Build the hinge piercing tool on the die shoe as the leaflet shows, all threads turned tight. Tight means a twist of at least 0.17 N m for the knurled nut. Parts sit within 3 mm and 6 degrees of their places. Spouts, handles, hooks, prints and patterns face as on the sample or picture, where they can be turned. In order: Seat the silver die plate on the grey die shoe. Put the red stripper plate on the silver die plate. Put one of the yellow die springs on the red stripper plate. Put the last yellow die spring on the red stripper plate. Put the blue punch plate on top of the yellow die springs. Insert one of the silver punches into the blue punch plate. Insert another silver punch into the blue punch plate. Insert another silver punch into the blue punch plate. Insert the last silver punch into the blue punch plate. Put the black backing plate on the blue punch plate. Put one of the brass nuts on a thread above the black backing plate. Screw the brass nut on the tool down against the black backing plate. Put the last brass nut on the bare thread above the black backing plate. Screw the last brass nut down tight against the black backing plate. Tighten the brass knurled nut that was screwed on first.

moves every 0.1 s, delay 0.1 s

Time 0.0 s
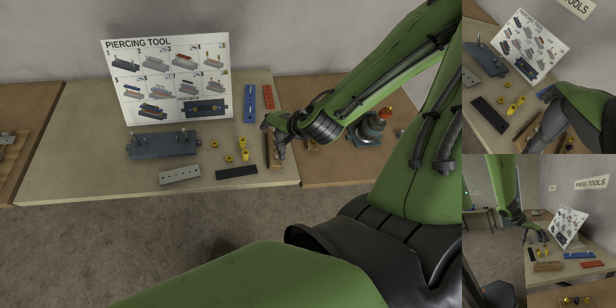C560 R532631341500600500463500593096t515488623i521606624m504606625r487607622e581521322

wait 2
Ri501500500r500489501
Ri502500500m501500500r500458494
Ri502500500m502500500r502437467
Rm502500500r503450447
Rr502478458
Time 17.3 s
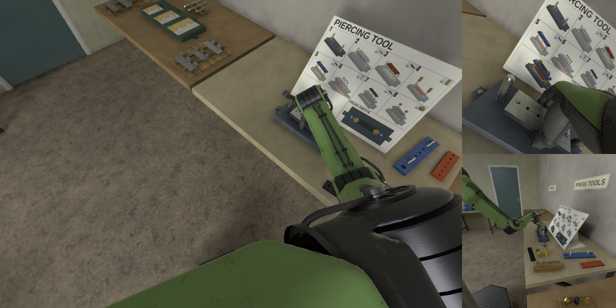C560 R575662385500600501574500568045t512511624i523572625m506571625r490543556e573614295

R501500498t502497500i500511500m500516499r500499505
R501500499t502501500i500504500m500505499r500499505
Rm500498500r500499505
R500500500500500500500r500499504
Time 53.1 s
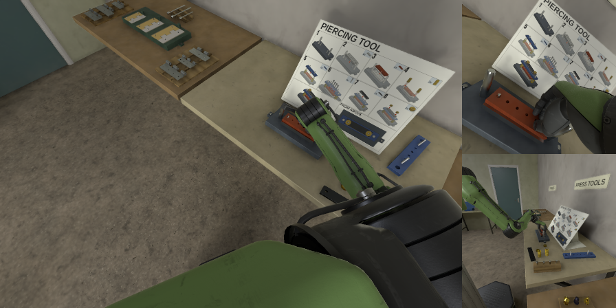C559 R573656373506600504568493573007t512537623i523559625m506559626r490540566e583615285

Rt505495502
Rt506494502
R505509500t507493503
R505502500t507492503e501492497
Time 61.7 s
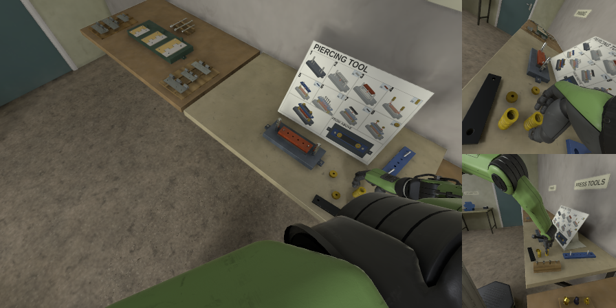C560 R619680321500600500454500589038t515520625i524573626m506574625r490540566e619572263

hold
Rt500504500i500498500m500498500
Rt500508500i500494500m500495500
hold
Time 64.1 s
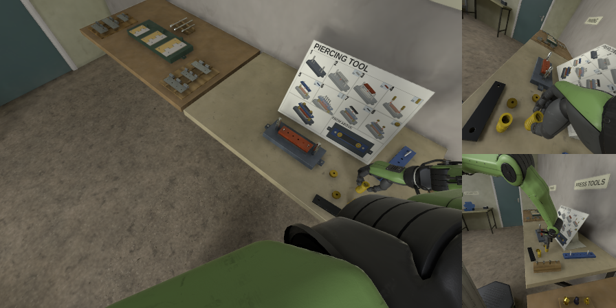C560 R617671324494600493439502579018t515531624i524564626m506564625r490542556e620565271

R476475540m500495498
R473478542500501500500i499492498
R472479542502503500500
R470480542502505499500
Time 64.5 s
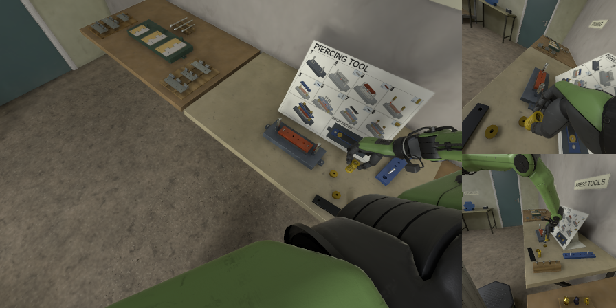C560 R607661341492599490436502577018t515531625i524564626m507564625r490543556e617557284

R469480541502506498500
R466479539503506498500
R465478536503507498500
R463477533503508498500
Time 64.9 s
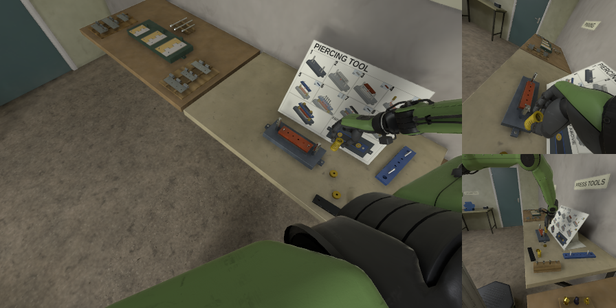C560 R593652358494600494442501582018t515531625i525564626m507564625r490543556e613550294

R461475530503508499500
R460474528503507499500
R459473526502507499500
R460472525502507499500
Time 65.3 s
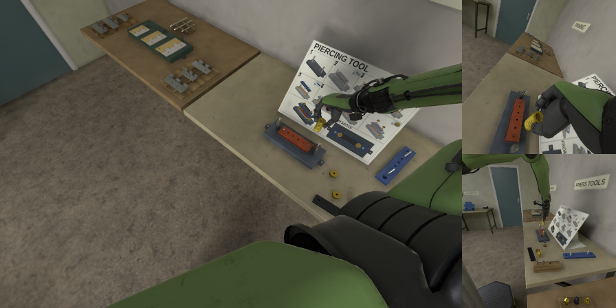C560 R575640372496600498453500588018t515531625i525564626m507564625r490543556e604538307

R461471526501506498500
R462471528501506498500
R463472530501506498500
R468476529501505499500
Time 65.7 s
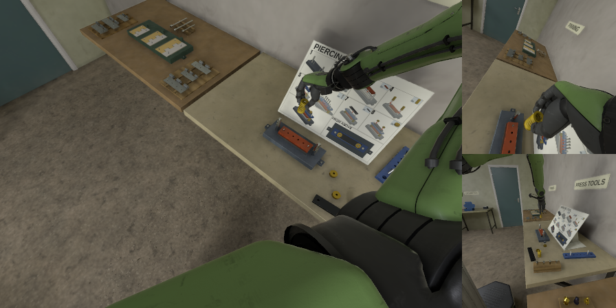C560 R561630382499600500461500592018t515531625i525564626m507564625r490543556e592528316

R474482525500504499500
R483488517500503500500
R490492511
R495495505t503513497i498492498
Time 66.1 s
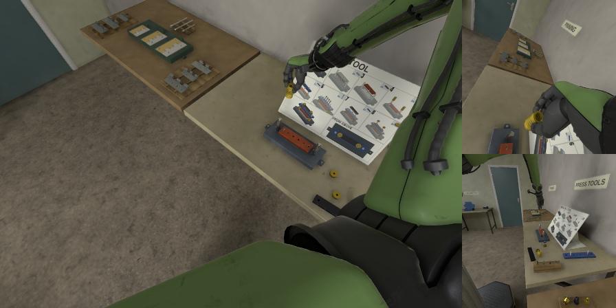C560 R551623392500600500466500594018t515531625i525564626m507564625r490543556e577520324

hold
hold
R500500500
hold
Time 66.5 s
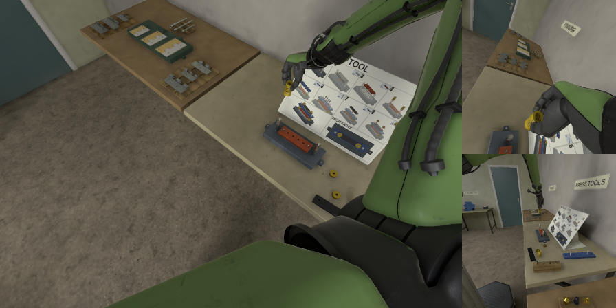C560 R550623393500600500466500594018t516531625i524564626m507564625r490543556e574519325

R500502500e501503500
R500508500e501509499
R500515500e500516500
R500522500e499521501
R500527501e497524502
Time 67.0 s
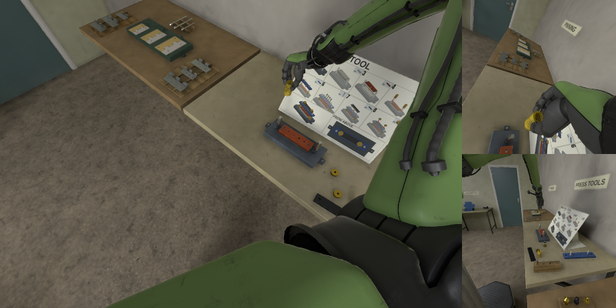C560 R550622393500600500466500594018t516531625i524564626m507564625r490543556e575520325

R499530501e495526503
R499527501e496524502
R500523500e500523500
R500522500e501522500
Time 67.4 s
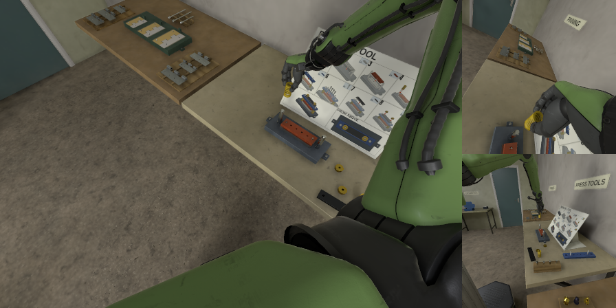C560 R550624392501600499466501594018t516531625i524564626m507564625r490543556e574521326

R500524500e499523501
R500524500e499523501
R499524501e499523501
R499521501e501522499
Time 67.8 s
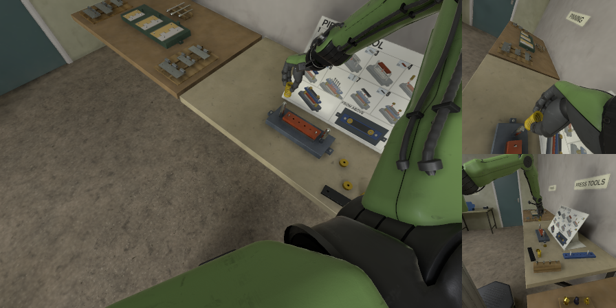C560 R550624392501600500466501594018t516531625i524564626m507564625r490543556e574520326

R500515500e503519498
R500507500e503511498
Re501503500
hold
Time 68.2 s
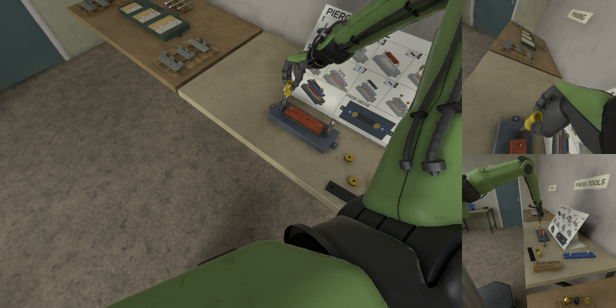C560 R550622393500600500466500594018t516531625i524564626m507564625r490543556e575519325

hold
Rt501513496m499496499
hold
R500501499
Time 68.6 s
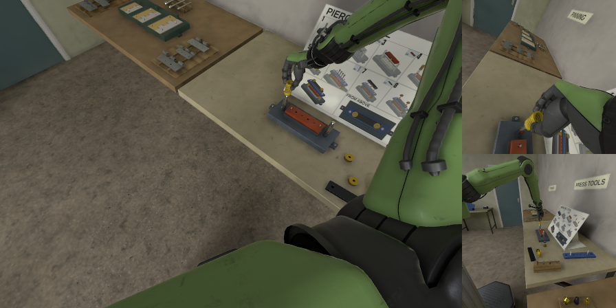C560 R550622393500600500466500594018t516531625i524564626m506564625r490543556e575519325

R500502498
hold
hold
R500500499500500500500
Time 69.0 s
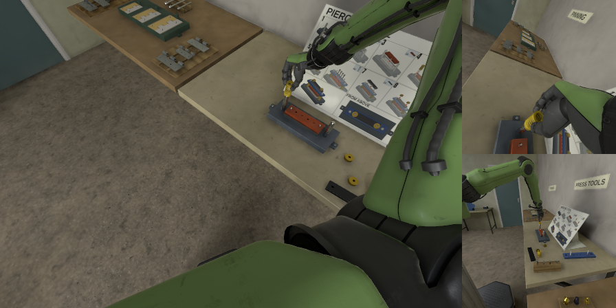C560 R550623392500600500466500594018t515531625i524564626m506564625r490543556e575519325

hold
hold
R499502500
R499509500e499509501
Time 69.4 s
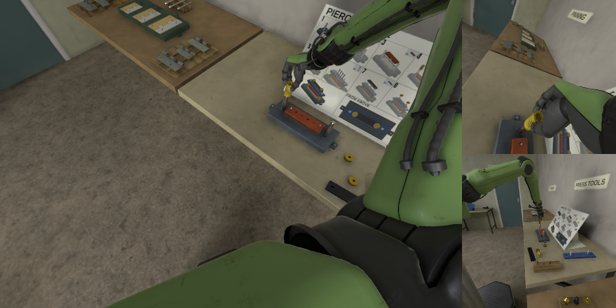C560 R550623392500600500466500594018t515531625i524564626m506564625r490543556e575519325

R500518501e500518500
R500525501e499524501
R500528501e496525503
R500528500e496525503
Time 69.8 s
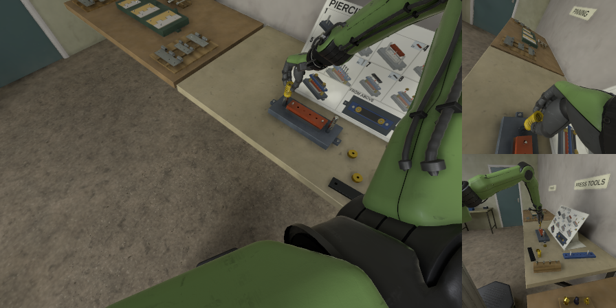C560 R550623392500600500466500594018t515531625i524564626m506564625r490543556e575518325

R499525500e499523501
R500522500e500522500
R500518500e503521498
R500510500e503513498
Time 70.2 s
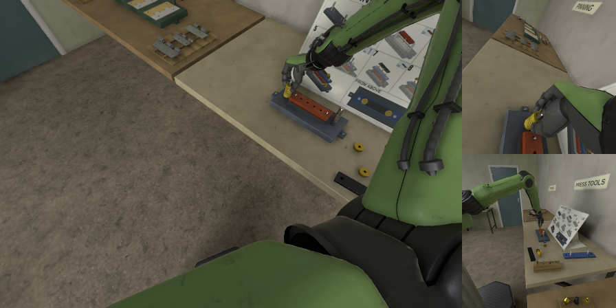C560 R550623392500600500466500594018t515532625i524564626m506565625r490543556e575519325

hold
hold
hold
hold
